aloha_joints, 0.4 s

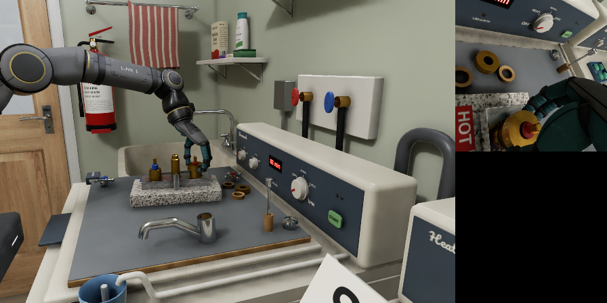R joints -30 47 -10 57 -23 74 87, 587 156 97, -7 11 -99, 52 -84 -13, 38, tips 13 13 105, 20 64 105, 5 63 106. Torso joints 579. Base. Camera 414 -615 335, 31 92 -25, 95 -32 0
[-0.519, 0.812, -0.174, 0.993, -0.397, 1.289, 1.524, 0.47, 0.013, 0.013, 0.105, 0.020, 0.064, 0.105, 0.005, 0.063, 0.106, 0.579, 0.000, 0.000, 0.000]

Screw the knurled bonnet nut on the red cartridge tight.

[-0.338, 0.598, 0.013, 1.328, -0.394, 0.831, 0.817, 0.58, 0.013, 0.009, 0.105, 0.020, 0.068, 0.105, 0.005, 0.067, 0.106, 0.579, 0.000, 0.000, 0.000]
